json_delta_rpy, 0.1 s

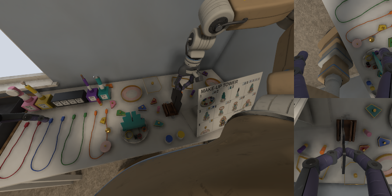R 318 -371 233, 0 0 -100, 30 95 0, 0, tips 0 -6 145, 0 8 146. L 309 228 322, 0 0 -100, 76 -65 0, 126, tips 0 75 146, 0 -74 147. Base. Head -29 52. Camera 85 -38 610, 54 -30 -79, -48 -88 0

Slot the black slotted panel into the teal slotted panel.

{"right": {"position": {"x": 7.6, "y": 17.1, "z": 13.6}}}
